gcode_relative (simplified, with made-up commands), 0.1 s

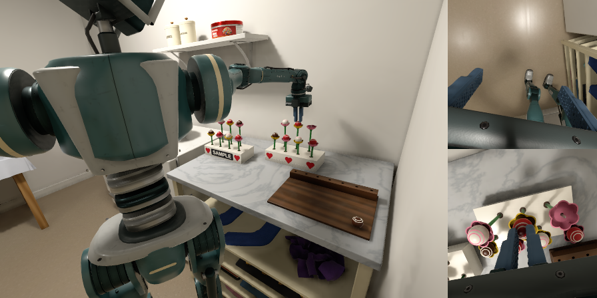R 294 -746 223, 5 -11 -99, -89 -46 0, 13. L 473 318 269, 0 0 -100, 0 -100 0, 110. Base. Camera -513 -33 508, 87 -32 -38, -38 -92 -8

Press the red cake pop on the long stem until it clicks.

T1 G91 G1 X1.9 Y-0.4 Z0.1
